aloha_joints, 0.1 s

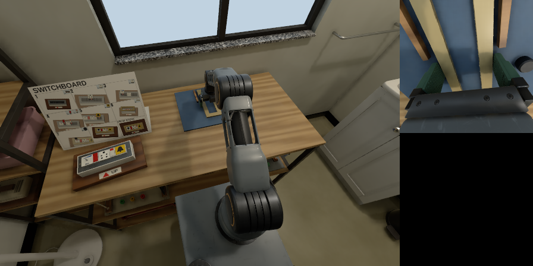R joints 8 61 65 1 47 -9, 664 -85 26, 13 -1 -99, -1 -100 1, 94. Torso joints 496. Base. Camera 9 148 713, 55 -15 -82, -26 -97 0
[0.144, 1.066, 1.131, 0.018, 0.812, -0.150, 1.00, 0.496, 0.000, 0.000, 0.000]

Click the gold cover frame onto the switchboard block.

[0.144, 1.066, 1.131, 0.018, 0.812, -0.150, 0.86, 0.496, 0.000, 0.000, 0.000]
